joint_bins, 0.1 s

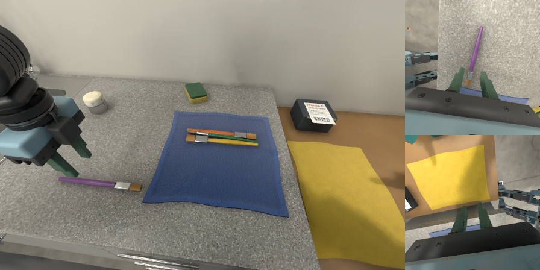R joints 108 69 -52 126 106 -115 -30, 372 -331 585, 1 1 -100, -100 0 -1, 24. L joints 118 67 -72 133 103 -103 -22, 361 284 539, 0 0 -100, 100 0 0, 36. Torso joints 400. Base. Head 7 47. Camera 195 10 831, 68 8 -73, 12 -99 0

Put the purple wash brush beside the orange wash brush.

128 128 128 128 128 128 128 55 118 130 124 131 117 135 126 83 128 128 128 128 128 128
